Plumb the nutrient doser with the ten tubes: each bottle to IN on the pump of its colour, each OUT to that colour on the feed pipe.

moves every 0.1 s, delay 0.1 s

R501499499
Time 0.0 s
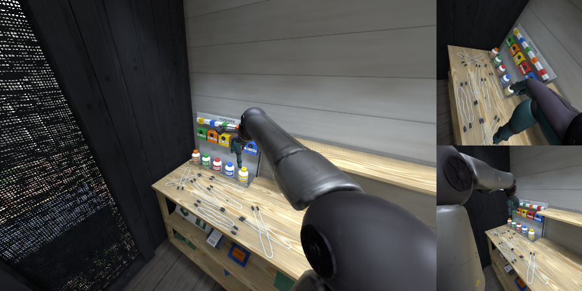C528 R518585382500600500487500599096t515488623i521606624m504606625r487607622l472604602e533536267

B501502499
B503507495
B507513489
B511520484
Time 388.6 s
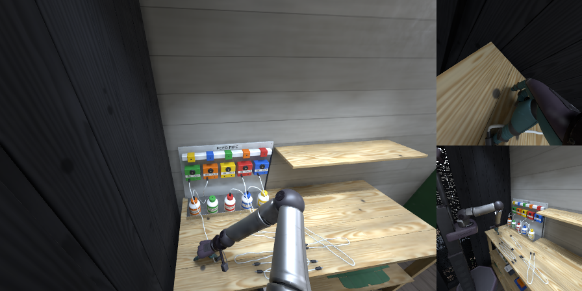C528 R480727350498598517401500488071t515488623i515605624m506543575r490540566l478539559e563607340

R503500483
R504500478
R505499477
R506499477
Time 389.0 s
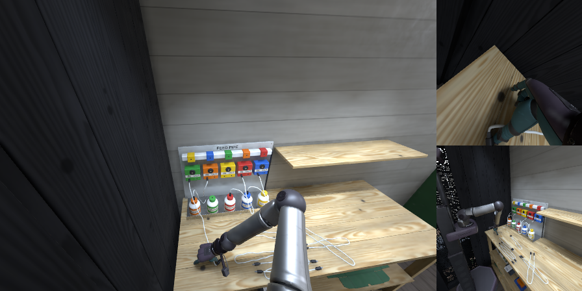C528 R481727345498598517401500488071t515488623i515605624m506543575r490540566l478539559e564607339

R507499478
R505500484
R503500491
hold
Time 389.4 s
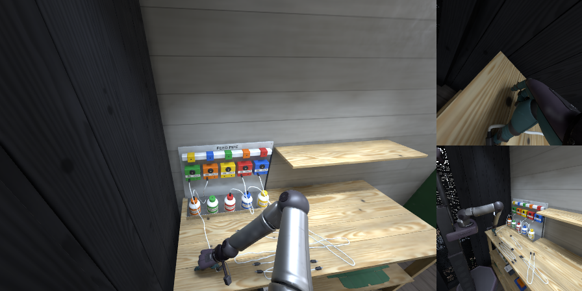C528 R483727339498598517401500488071t515488623i515605624m506543575r490540566l478539559e566607338

hold
hold
Rt501500500
hold
hold
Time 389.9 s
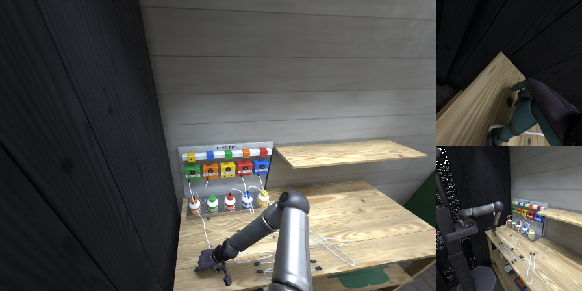C528 R483727339498598517401500488071t515488623i515605624m506543575r490540566l478539559e566607338

hold
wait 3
R502499494
R503499488
R503499484
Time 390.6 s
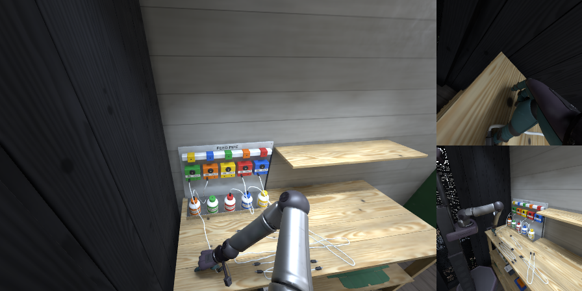C528 R483727338498598517401500488071t515488623i515605624m506543575r490540566l478539559e566607338

R503500483
R503500483
R503500484
R502499489
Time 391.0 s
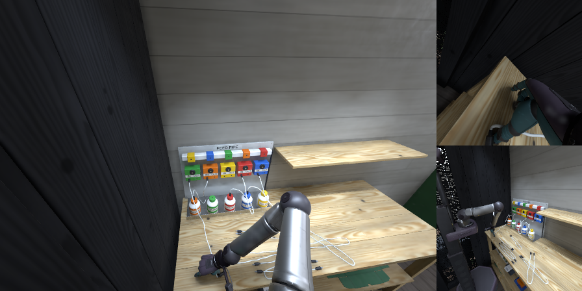C528 R484727333498598517401500488071t515488623i515605624m506543575r490540566l478539559e567607338

hold
hold
hold
hold
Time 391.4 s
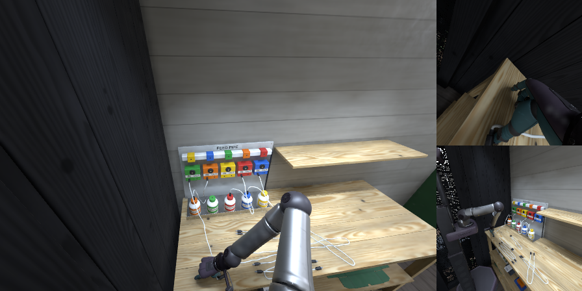C528 R485727331498598517401500488071t515488623i515605624m506543575r490540566l478539559e568608338

hold
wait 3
Rt500499499
hold
hold
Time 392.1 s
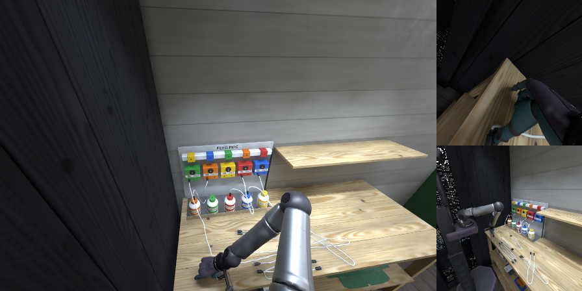C528 R485727331498598517401500488071t515488623i515605624m506543575r490540566l478539559e568608338

R501500496t501500500e504504499
R501500492t501501500
R502500488t502503501
R502499487t501504501
